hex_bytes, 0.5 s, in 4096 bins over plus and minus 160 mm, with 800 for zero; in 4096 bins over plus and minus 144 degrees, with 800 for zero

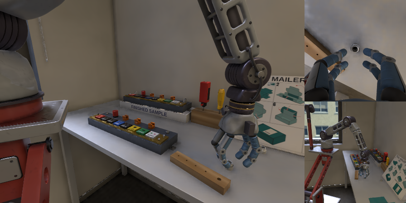R 238 279 385, 0 100 1, 100 0 5, 39, tips 18 -28 146, 18 27 147, -18 27 147, -18 -27 147. Camera 324, 0 25 97, 100 1 0

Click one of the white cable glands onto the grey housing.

7FB8029497F67FE800B0D800800800800800800800800800800800800
